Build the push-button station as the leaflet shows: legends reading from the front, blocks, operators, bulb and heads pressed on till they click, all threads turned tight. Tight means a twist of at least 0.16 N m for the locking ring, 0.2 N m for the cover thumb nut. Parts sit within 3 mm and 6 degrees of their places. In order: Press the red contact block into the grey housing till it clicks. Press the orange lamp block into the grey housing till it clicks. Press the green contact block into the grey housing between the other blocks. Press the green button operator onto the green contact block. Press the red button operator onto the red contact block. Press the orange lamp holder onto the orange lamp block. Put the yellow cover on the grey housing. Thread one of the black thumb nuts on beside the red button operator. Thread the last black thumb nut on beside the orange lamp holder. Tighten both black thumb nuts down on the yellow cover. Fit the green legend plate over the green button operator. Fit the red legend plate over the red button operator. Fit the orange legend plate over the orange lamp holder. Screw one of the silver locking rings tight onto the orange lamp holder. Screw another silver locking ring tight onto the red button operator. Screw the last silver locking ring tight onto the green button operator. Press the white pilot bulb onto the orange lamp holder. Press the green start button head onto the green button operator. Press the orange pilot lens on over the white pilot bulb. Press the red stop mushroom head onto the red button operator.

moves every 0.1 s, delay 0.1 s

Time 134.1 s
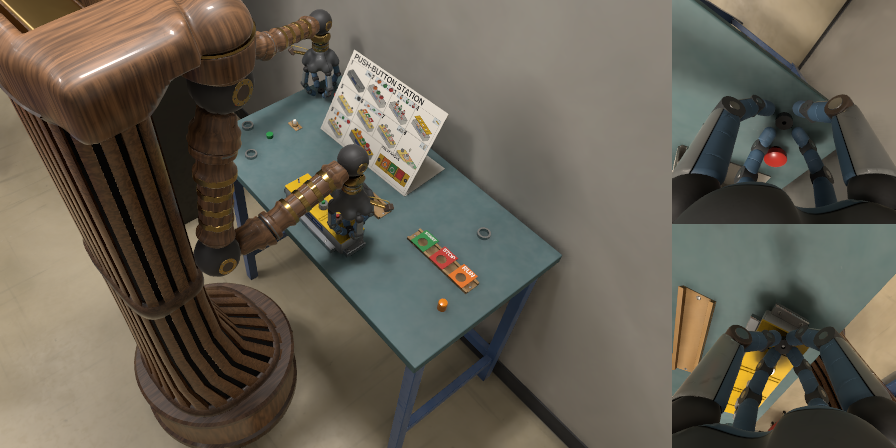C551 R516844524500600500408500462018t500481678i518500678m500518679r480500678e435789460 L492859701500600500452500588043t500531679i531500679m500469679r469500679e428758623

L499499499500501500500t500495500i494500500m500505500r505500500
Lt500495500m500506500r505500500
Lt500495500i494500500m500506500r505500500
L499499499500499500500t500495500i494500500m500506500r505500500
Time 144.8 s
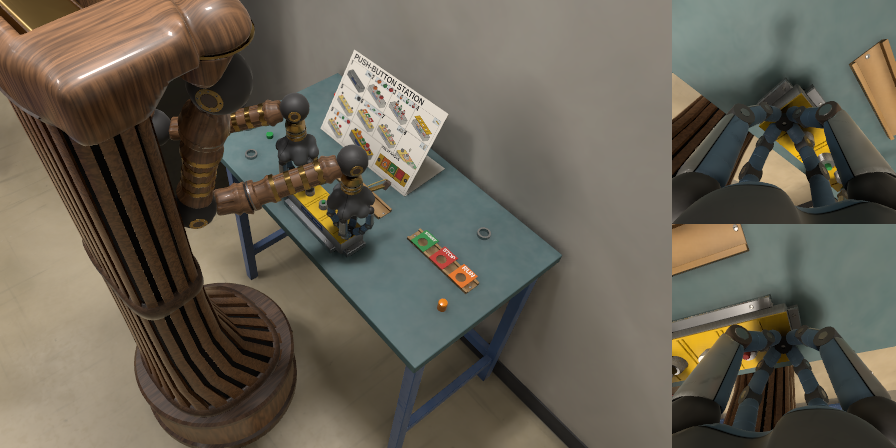C551 R516844523500600500455500411018t500480678i519499678m500518679r481499678e417787495 L477844575500600500579500562019t500519678i518499679m500480679r480500678e374792572

R500500500500547500500e495495524 L499501500500535500500
R500500500500538500500 L499500500500515500500
R499500500499527500500 L499500500500503500500
R499500500499513500500
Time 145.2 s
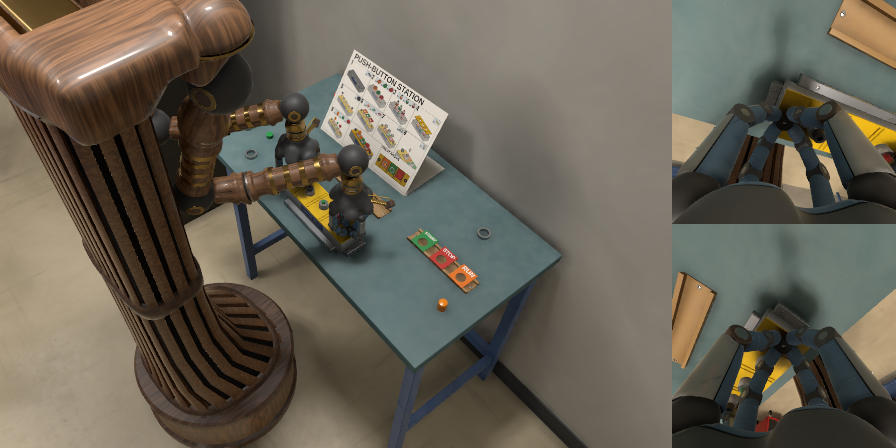C551 R516844524500600500411500455018t500480678i519500678m500518679r481499678e415785504 L477844575500600500597500525019t500519678i518499679m500480679r480500678e374792573

R499500500500503500500
hold
hold
Rt500508496i490501495m499488494r511499494e499498504 Lt500493496i488500494m500511495r511501494
R499499499500499500500t500502499i498500499m500497499r503500499 L499500499500499500500t500498499i497500499m500503499r503500499
